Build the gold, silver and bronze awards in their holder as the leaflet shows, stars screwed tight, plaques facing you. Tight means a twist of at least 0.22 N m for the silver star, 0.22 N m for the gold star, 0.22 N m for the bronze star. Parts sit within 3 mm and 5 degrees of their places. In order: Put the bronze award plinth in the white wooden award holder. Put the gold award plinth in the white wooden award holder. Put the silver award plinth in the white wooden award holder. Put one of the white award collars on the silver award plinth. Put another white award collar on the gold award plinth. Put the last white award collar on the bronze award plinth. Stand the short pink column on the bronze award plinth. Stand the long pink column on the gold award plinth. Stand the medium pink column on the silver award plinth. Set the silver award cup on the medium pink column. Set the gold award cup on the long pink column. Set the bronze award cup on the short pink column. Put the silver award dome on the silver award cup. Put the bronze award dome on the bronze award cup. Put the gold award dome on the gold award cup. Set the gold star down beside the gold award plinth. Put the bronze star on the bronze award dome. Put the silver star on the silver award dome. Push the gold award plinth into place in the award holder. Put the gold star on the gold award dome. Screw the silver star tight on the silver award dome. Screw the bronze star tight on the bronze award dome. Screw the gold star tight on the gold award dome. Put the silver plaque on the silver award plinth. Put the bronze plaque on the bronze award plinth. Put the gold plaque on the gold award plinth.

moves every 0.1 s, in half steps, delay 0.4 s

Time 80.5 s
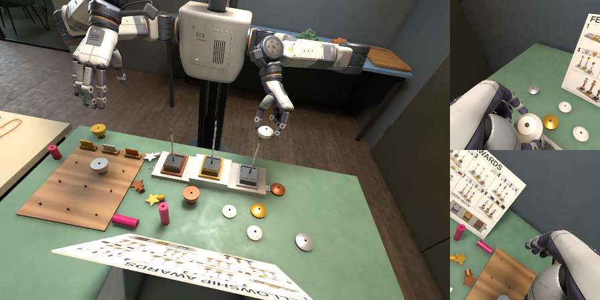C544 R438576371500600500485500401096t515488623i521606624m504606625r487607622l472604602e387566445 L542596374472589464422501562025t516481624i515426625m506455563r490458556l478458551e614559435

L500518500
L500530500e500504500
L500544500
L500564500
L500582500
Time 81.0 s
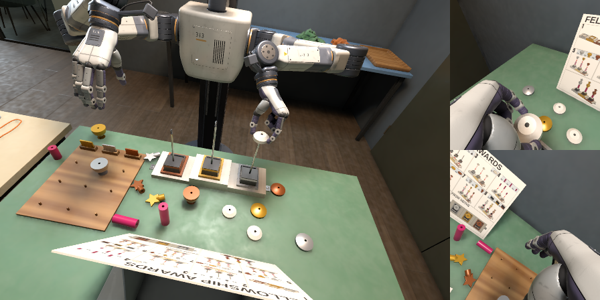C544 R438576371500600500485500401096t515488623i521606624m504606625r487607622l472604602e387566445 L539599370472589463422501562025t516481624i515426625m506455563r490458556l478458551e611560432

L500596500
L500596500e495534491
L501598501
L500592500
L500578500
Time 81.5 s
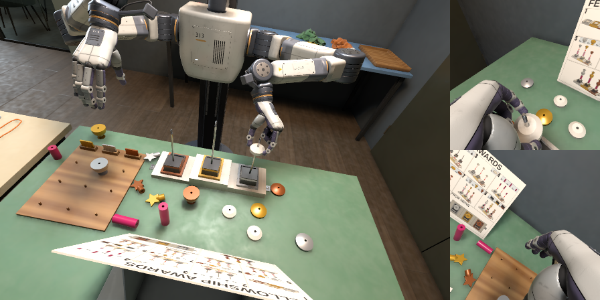C544 R438576371500600500485500401096t515488623i521606624m504606625r487607622l472604602e387566445 L539613370472589463422501562025t516481624i515426625m506455563r490458556l478458551e611565431

L500560500
L500540500
L500524500
L500510500
hold
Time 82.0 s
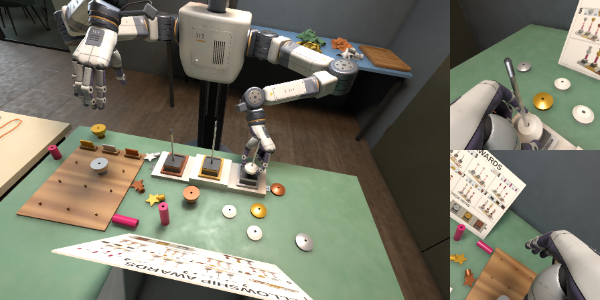C544 R438576371500600500485500401096t515488623i521606624m504606625r487607622l472604602e387566445 L539634370472589463422501562025t516481624i515426625m506455563r490458556l478458551e610574429

hold
hold
Lt500494499i501506499
Lt499500500i500501500
Lt500502500i500498500
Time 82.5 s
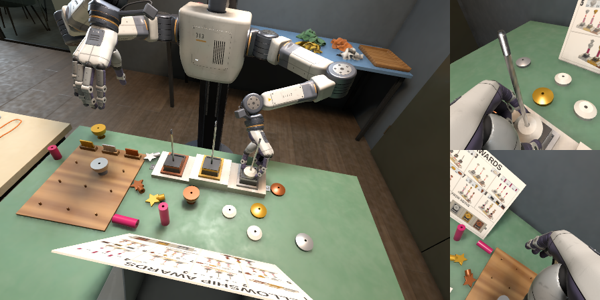C544 R438576371500600500485500401096t515488623i521606624m504606625r487607622l472604602e387566445 L539638371472588463422501562025t516481624i515426625m506455563r490458556l478458551e609577428

Lt500504500i500496500
Lt500509500i500492500m500501503r500501502l500501501
Lt499508500i500491500m500500506r501503503l500501504
Lt499505500i500491500m500502507r500501506l500501503
Lt499501500i500498500m500500506r500500504l501501505
L500490500i500501500m500500505r500500503e500492500
L501474501i500502500r500500502l501501504e504484502
L517464509t500502500i500499500m500500502r500500502e521480519
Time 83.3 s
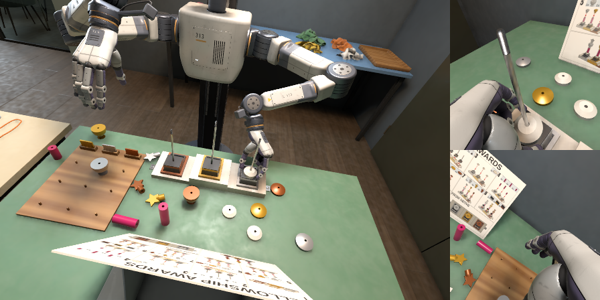C544 R438576371500600500485500401096t515488623i521606624m504606625r487607622l472604602e387566445 L539639371472589463422501562037t516489624i515418626m506456566r490459558l478459553e609577428

L543466525500504500500i500499500m500500501r500500502e544482544
L570478513500510500500r500500502l500500501
L581494475500518500500r500500502
L582510436500522500500
L575516413500526500500
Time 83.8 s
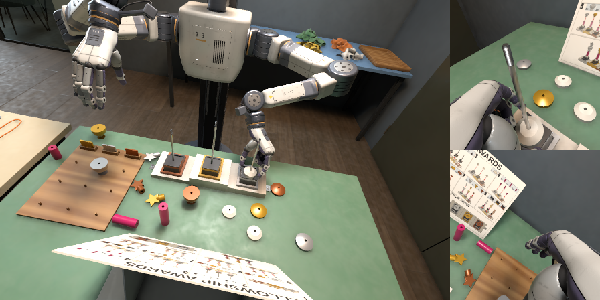C544 R438576371500600500485500401096t515488623i521606624m504606625r487607622l472604602e387566445 L540635371472589463422501562039t515490624i515416625m506457573r490460563l479461559e610574429

L561518404500528500500
L545518397500532500500e496498496
L519518392500532500500e474492467
L486516392500530500500
L458518397500528500500
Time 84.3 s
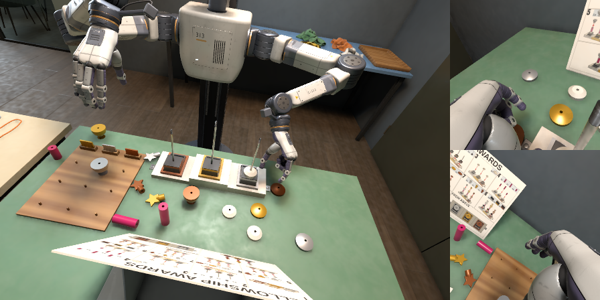C544 R438576371500600500485500401096t515488623i521606624m504606625r487607622l472604602e387566445 L557634364467589468431501573041t515492624i515415625m506457574r490460566l479461560e623574443

L439518403500526500500
L430522415500522500500
L426526430499516501500e421510431
L432526449e429514446
L449522469499504499500e450514465
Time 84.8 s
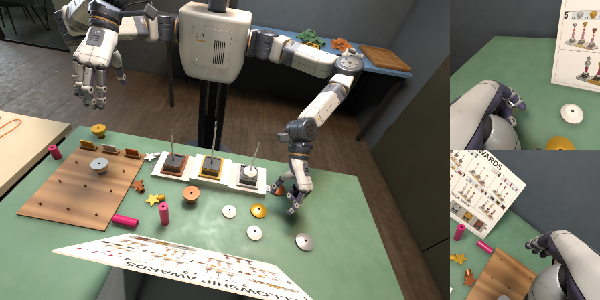C544 R438576371500600500485500401096t515488623i521606624m504606625r487607622l472604602e387566445 L560638339460589478452500588041t515492624i515415625m506457574r490460566l479461560e616574435

L468514484e468510478
L486508494
hold
hold
hold
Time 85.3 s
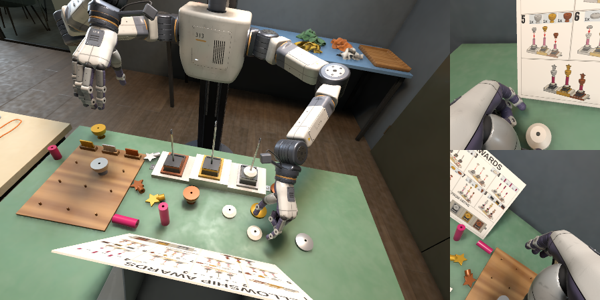C544 R438576371500600500485500401096t515488623i521606624m504606625r487607622l472604602e387566445 L544644324457589483463500593041t515492624i515415625m506457574r490460566l479461560e600576422

L499512501
L499526501
L499542501
L499548501t500499500
L499546501t500495500i500505500r500500499l500500499
L500532500t500497500i500503500r500500501l501500500
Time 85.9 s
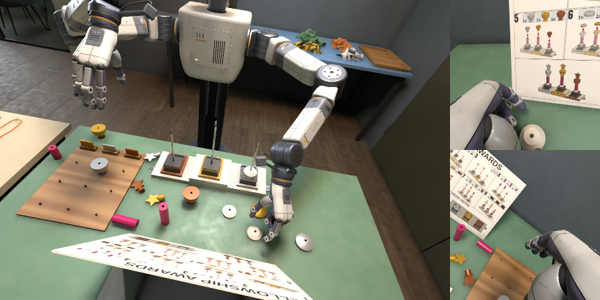C544 R438576371500600500485500401096t515488623i521606624m504606625r487607622l472604602e387566445 L543645324458589483463500593041t515492624i515415625m506457574r490460566l479461560e598577420

L500518500t500496500i500504500r500499500
Lt499500500i500499500r500500501
Lt499500500i500499500
Lt499496500i500505500
Lt499495500i500505500
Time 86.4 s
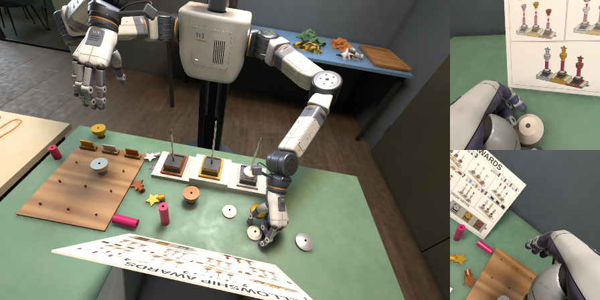C544 R438576371500600500485500401096t515488623i521606624m504606625r487607622l472604602e387566445 L542655324458589483463500593037t515489624i515418625m506457574r490460566l479461559e596583420

hold
Li500505500
Lt499496500i500505500
Lt499496500i500505500
Lt499495500i500505500
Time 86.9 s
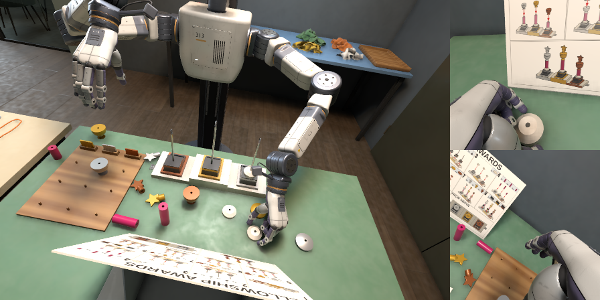C544 R438576371500600500485500401096t515488623i521606624m504606625r487607622l472604602e387566445 L542655324458589483463500593033t516487624i515421626m506457574r490460566l479461560e596583420

Li500506500
Lt499499500i500503500
Lt499496500i500505499r500500499
Lt499491499i500509498m500500498r500500497l500500498
Lt500487498i501512497m500500497l500500497
L500504500m500500497r500500497
L500488500t499487498i501511498m500500497r500500497l501500497
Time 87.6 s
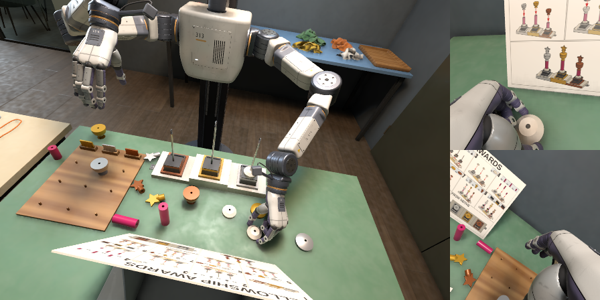C544 R438576371500600500485500401096t515488623i521606624m504606625r487607622l472604602e387566445 L542655324458589483463500593028t516485625i515427626m506457574r490460566l479461560e596583420

L498468504500502500500m500500497r500500497e510474505
L485440522500510500500t500487498m500500497r500500497l500500498
L475420543500520500500t501489499i502510498m500500497r500500497l500500498
L463410560500528500500t501493499i501507499m500500497l500500498
L461408567500532500500t501492499i501508499m500500497r500499498l500499498
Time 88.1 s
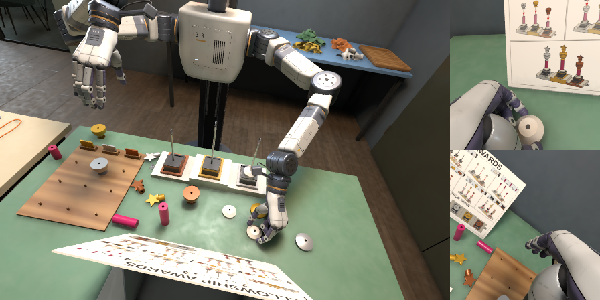C544 R438576371500600500485500401096t515488623i521606624m504606625r487607622l472604602e387566445 L542655324458589483463500593026t516484624i515428625m506456570r490460562l479461556e597583420

L458408567500534500500t501491499i501509498
L458408567501534501500t501489499i501511498m500499498l500499499e528452526
L457408568501536501500t501488499i501512498r499499499l500499499
L457408568501536501500t501487498
L457406568500534500500m500499499r500499499l500499499
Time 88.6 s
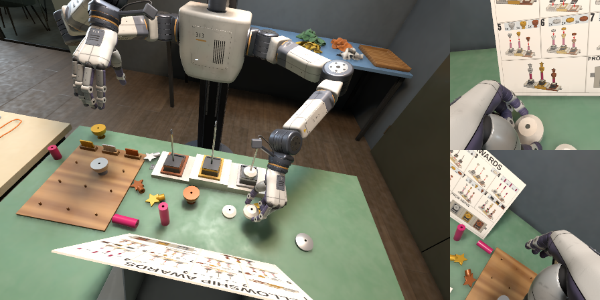C544 R438576371500600500485500401096t515488623i521606624m504606625r487607622l472604602e387566445 L536637334456589490478500598027t515483624i515428626m507456565r491460559l479460553e604573424

L457406568501534499500r500499499
L457408568501534499500
L457410568501534501500e504470510
L459412564501534501500
L462420558501530501500
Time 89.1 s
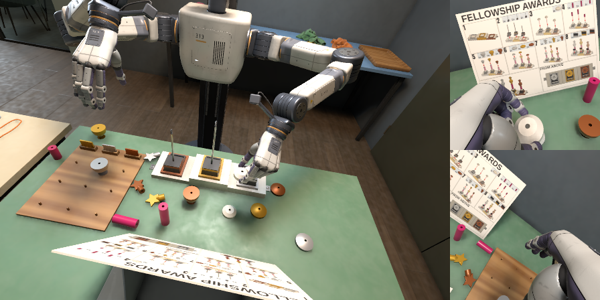C544 R438576371500600500485500401096t515488623i521606624m504606625r487607622l472604602e387566445 L526615351454589502506501600026t516483624i515428626m507455563r490459557l478459552e610564431

L470440544500524500500
L479460531500516500500
L491478514t500492499i501509498r500499499
Lt500495500i501506499m500501501r500499500l500500501
Lm500501502r500500502l501501501
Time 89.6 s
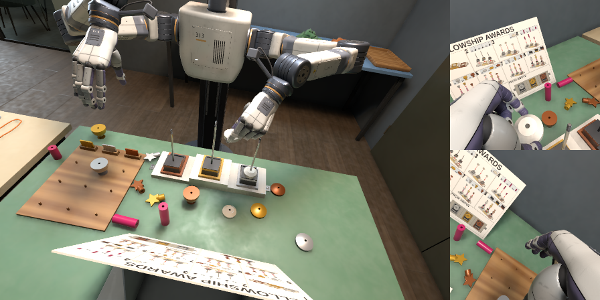C544 R438576371500600500485500401096t515488623i521606624m504606625r487607622l472604602e387566445 L516594367457589515532500595027t516483624i515428626m506455563r490458556l478458551e612557433

L500502500m500501503l501501502
Lt501494499r500501502
L494502503
L486500505501500501500
L476502509503500503500
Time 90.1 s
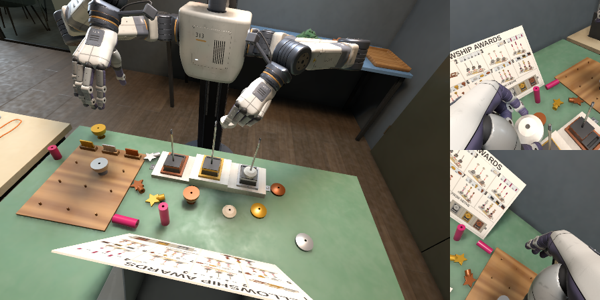C544 R438576371500600500485500401096t515488623i521606624m504606625r487607622l472604602e387566445 L514588371458589517539500592027t515484625i515428626m507455564r490457557l478459552e611556433

L466502513503500506500
L464504515
L470502512e487488493
L481504507501500501500
L491508503
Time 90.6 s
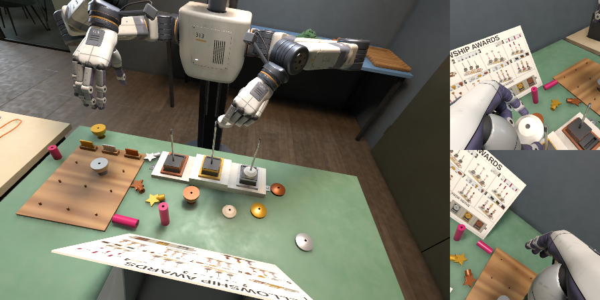C544 R438576371500600500485500401096t515488623i521606624m504606625r487607622l472604602e387566445 L511588372457588518539500592027t516484624i515428626m506456566r490458559l479459553e610556432

L499514501
L501516499
L501522499
L500528500
L500546500
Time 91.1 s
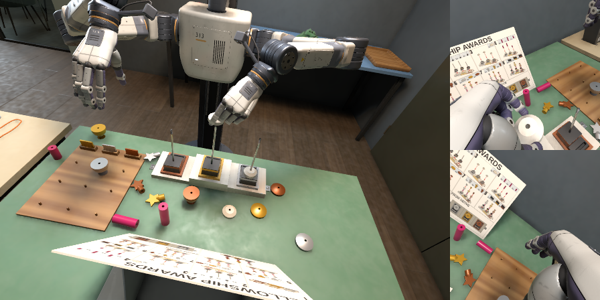C544 R438576371500600500485500401096t515488623i521606624m504606625r487607622l472604602e387566445 L505590375455587519539500592027t516484624i515428626m506456566r490458559l479459553e608554431

L500566500
L500582500
L500588500e499528493
L500592500e499528493
L500592500e499530493
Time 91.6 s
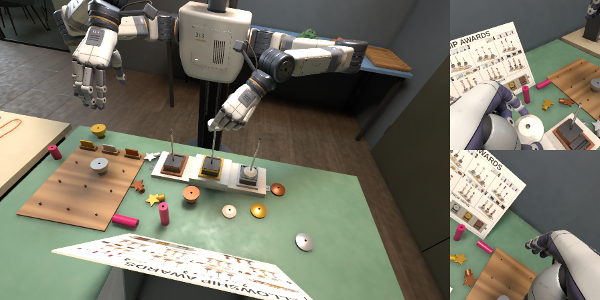C544 R438576371500600500485500401096t515488623i521606624m504606625r487607622l472604602e387566445 L505596374455587519539500592027t516484624i515428626m506456566r490458559l479459553e608557430

L500592500e497536491
L500592500e493532490
L500580500
L500562500
L500542500
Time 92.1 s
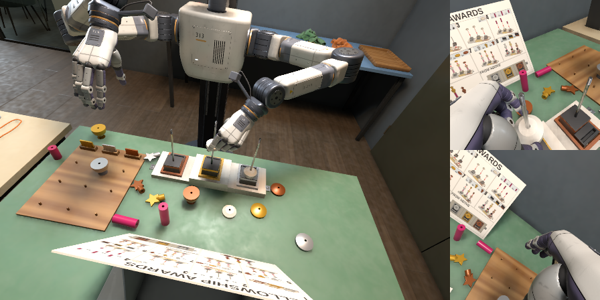C544 R438576371500600500485500401096t515488623i521606624m504606625r487607622l472604602e387566445 L505617374455587519539500592027t516484624i515428626m506456566r490458559l479459553e608564429

L500528500
L500516500
hold
Lt500493499m500500501l500500501
Lt500491499i501507499
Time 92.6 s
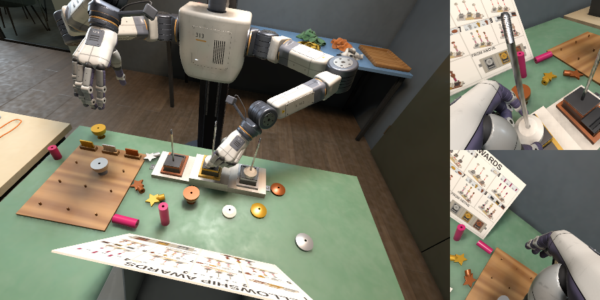C544 R438576371500600500485500401096t515488623i521606624m504606625r487607622l472604602e387566445 L505634374455587520539500592027t516484624i515428626m506456566r490458559l479459553e607571427

Lt500490499i501508498m500500499r500499499l500500499
Lt500489499i501510498m500500498r500499498l500499498
Ri499500500m500493500r500499500 Lm500500497
Ri497500500m500467494r500480501l501492504 Lm500499498r499499498
Ri495500500m501445473r501448487l503463506 Ll500500499
Ri495500500m502450457r502438457l507439486
Rm502473461r502459447l506447460
Rr502487461l505474456
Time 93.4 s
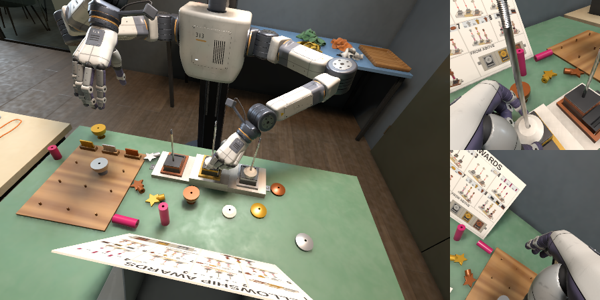C544 R438576371500600500485500401096t515488623i521606624m504605625r487606622l472604602e387566445 L505636374455587519539500592027t516484624i515428625m506456565r490458557l478458552e607572426

Rm500498493r501499488l500497474
Rm500499495r500500498l500500492
Rr500500498
Rr500500496l500500496 Lt500488498i501510498m500500499
Rm500500499r500500498l500501497 Lt500487498i501511498
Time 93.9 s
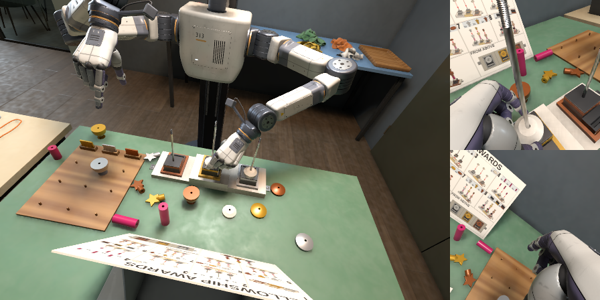C544 R438576371500600500485500401072t515488623i515605624m506544580r490540571l479538571e387566445 L505636374455587519539500592027t516484624i515428625m506455563r489457556l478458551e607572426

Rr500500499l500501497
hold
hold
hold
hold
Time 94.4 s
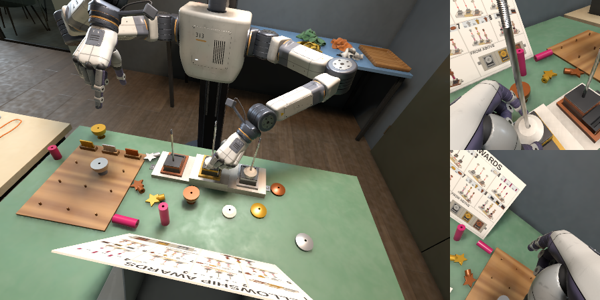C544 R438576371500600500485500401072t515488623i515605624m506543575r490540566l478539560e387566445 L505636374455587519539500592027t516483624i515428625m506455563r489457556l478458551e607572426

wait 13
R486512502499504499500t500504501i500492501 Lt500490499i501509499
R470526506497510494500t500512502i500483502 Lt500496500i500504500
R445544511495516491500t500512501i500484501 Lt500501500i500499500
R427556513493520487500t500512500i500487500 Lt500503500i500497500
R415570517492524486500t500510500i500488500 Lt500505500i500495500
R410574519492526486500t500511500i500488500 L500498500t499508500i500489500m500501505r500500503l500500502
R410574521492528486500t500512500i500495500 L500480500t499504500i500492500m500501506r500502506l500501503
R410574521492528486500t500510500i500496500 L501458499m500500506r500501504l501503504
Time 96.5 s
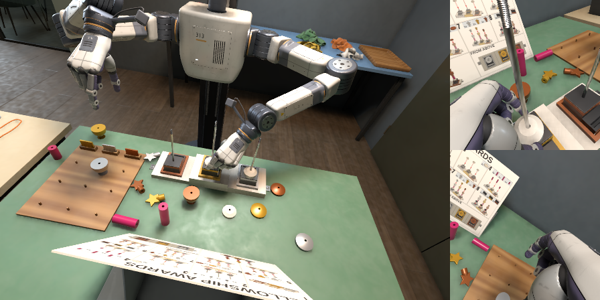C544 R432581373504600497478498402051t515500625i515588625m506543575r490540566l478539560e382569449 L505636374455587519539500592029t516485625i515427626m506455562r489457556l478458551e607572426

R410574521492528486500t500502500i500495500 L506430486t500501500i500497500m500500506r501503504l501502505
R409576520492528486500t501512498i502481497m500500497r500500498l501500498 L515412472t500501500m500500505r500501504l500500503
R409574520491528484500t500503499i500496499m500500499r500500499l501500500 L528410446499500499500m500501504r500502503l500499503e503468506
R410576519491528484500i499505500m500500501r500500501 L539422425r500500502l501500502e492474497
R410574519492528486500t499497501r500500501l500500501 L546432412499502496500r500500502l501500501
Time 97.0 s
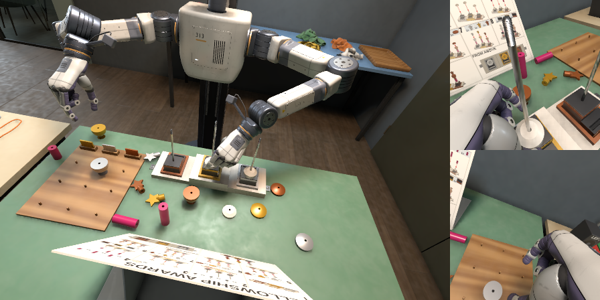C544 R411599377514598488457495410029t515516625i515576625m506543575r490540566l478539560e369580467 L506631374455587519539500592040t515491624i515417626m506456569r490458561l478461555e607571427

R410576519492526486500 L548436408l501500501
R409574520492526486500 L551454402499500496500l500500501
R410574521492528486500 L551484405
R415570520490528487500 L539536425500500497500
R425566516492524488500 L527584450e478542480
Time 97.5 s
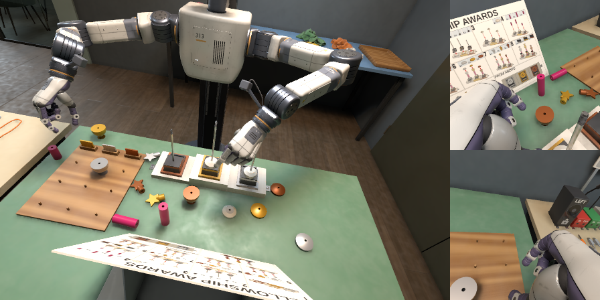C544 R389617381523595477437496423025t515519624i515574625m506543574r490540566l479539559e361586486 L514612359457588519539500592041t515492624i515415626m506457574r490460565l479460559e607565427

R447552511495516491500 L513616474499500499500e488550487
R471538508497508494500 L506622492e492548491
R490522504499504499500 L501620499
L501608501
L500584500
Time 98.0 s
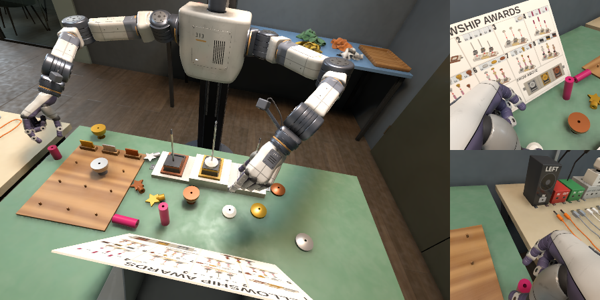C544 R369634385527590465422499438026t515518625i515575625m506543575r490540566l479539560e358586499 L523617341458589519540499592041t515492624i515415626m506457574r490460566l478461560e600570422

L500558500
L500528500
hold
hold
L500500500
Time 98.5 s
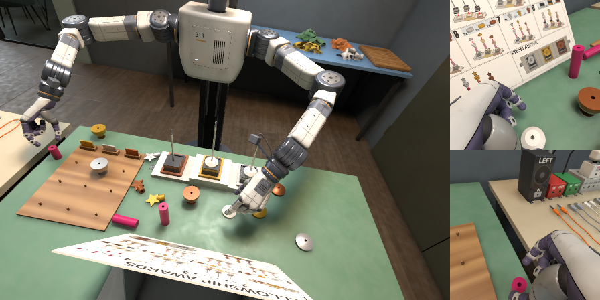C544 R367637386527589464420500440026t515518625i515575625m506543575r490540566l479539560e358587500 L523642340458589519540499592041t515492624i515415626m506457574r490460566l478461560e598582421

hold
L500508500
L500518500
L500534500
L500544500
L500548500t500499500i500501500
L500538500t500494500i500505500m500500499r500500499l501500499e492512497
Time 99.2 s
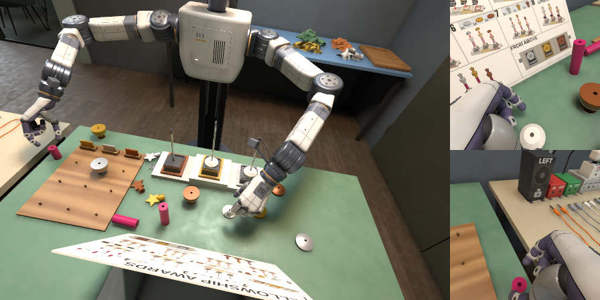C544 R367637386527589464420500440026t515518625i515575625m506543575r490540566l479539560e358587500 L523645340458589518539499592041t515492624i515415626m506457574r490460566l478461560e598584420

L500524500t500499500i500501500m500500501r500499500l501500500e496506501
L500510500t500494500i500505500m500500499r500500499l500500499
Lt500499500i500502500m500500501r500500501l500501500
Lt500494500i501506500m500500499r500500499l500500499
Lt500489499i501511499m500500497r500500497l501500497
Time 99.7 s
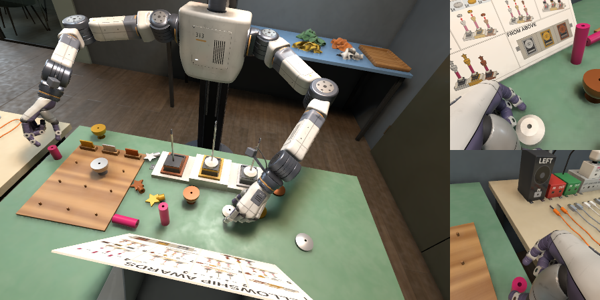C544 R367637386527589464420500440026t515518625i515575625m506543575r490540566l479539560e358587500 L523654340458589519540499592039t515491625i515416626m506457574r490460566l479461559e596589420

Lt500488499i501512499
L501496501t499488498i500511498m500500497r500500497
L501480501t499489498i500511498m500500497r500500497l500500498
L494454500m500500497l500500498
L484428498i501511498m500500497r500500497l500499498
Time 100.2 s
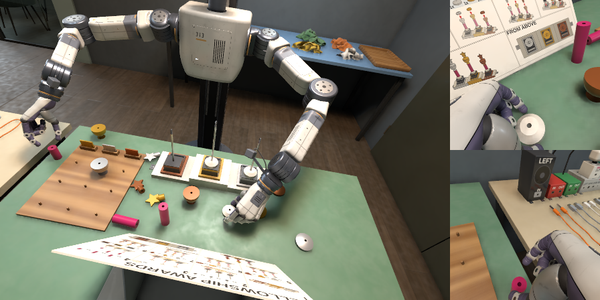C544 R367637386527589464420500440026t515518625i515575625m506543575r490540566l479539560e358586500 L523655340458589518539500592030t516485624i516423626m507457573r490460565l479461558e595589420

L463416499m500500497r500499497l501499498
L441418498e481446485
L419424502m500500497r500499498l500499498
L412428503
L413432513
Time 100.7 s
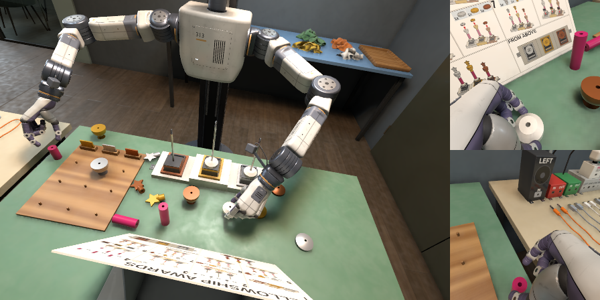C544 R367637386527589464420500440026t515518625i515575625m506543575r490540566l479539560e358586500 L522648340458589518539499592025t515481624i515426625m507457568r490460560l479460554e596586420

L417430523t501489499m500499499r499499499l500499499
L427428536e479444495
L436426552e491438503
L451430568m500499499r500499499e504434510
L467432581
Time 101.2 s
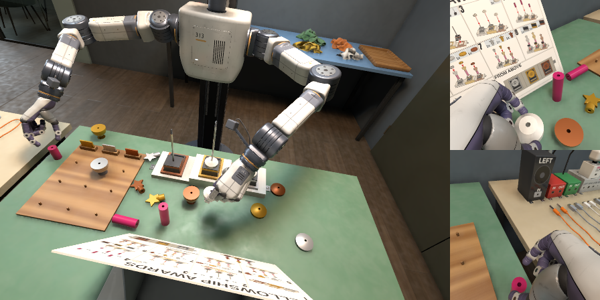C544 R367637386527589464420500440026t515518625i515575625m506543575r490540566l479539560e358587500 L505629341458589518539499592025t515482624i515426625m507457564r490459557l479459552e589574415

L482438589
L489438593
L482450589
L464468578e498458513
L453488558
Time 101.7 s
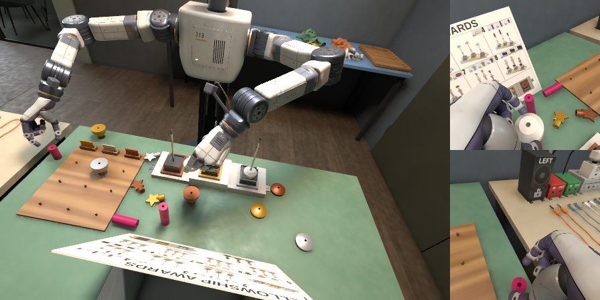C544 R367637386527589464420500440026t515518625i515575625m506543575r490540566l479539560e358586500 L491613354459589518539500592026t516481624i515426625m507455562r490458556l478458551e587560416

L457502536
L471506516
L489504505
hold
hold
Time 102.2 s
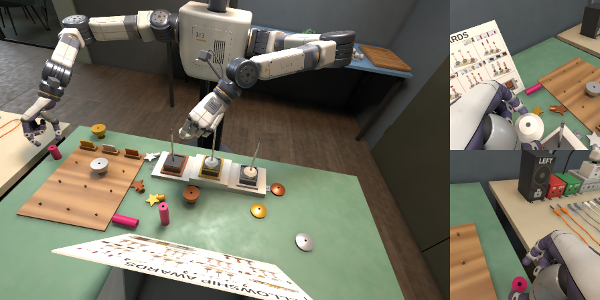C544 R367637386527589464420500440026t515518625i515575625m506543575r490540566l479539560e358587500 L484602374458589518539500592026t516481624i515426625m507455562r490458556l478458551e590549420

hold
L481500507
L466502513500500503500
L456502517
L461504514
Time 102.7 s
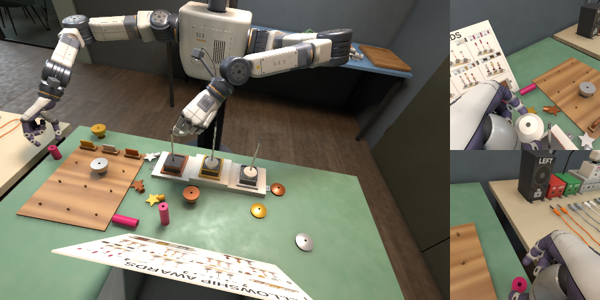C544 R367637386527589464420500440026t515518625i515575625m506543575r490540566l479539560e358587500 L481603376458589518539499592026t516481624i515426625m507455562r490458556l478458551e588549419

L476506509
L491512505e492498497
L499514501e496500498
L500518500e499504499
L501524499e500510497
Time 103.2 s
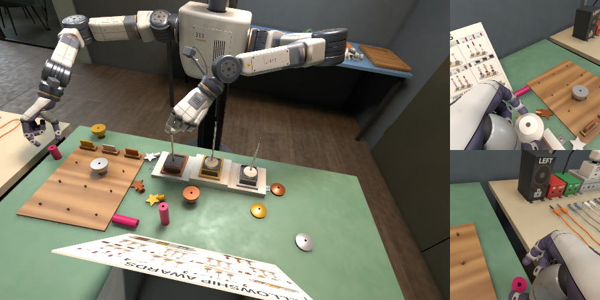C544 R367637386527589464420500440026t515518625i515575625m506543575r490540566l479539560e358587500 L474603379457589518539500592026t516481624i515426625m507455562r490458556l478458551e583548417

L500534500e500516494
L500552500e497522491
L500572500e496536487
L500586500e495546486
L500588500e495550486
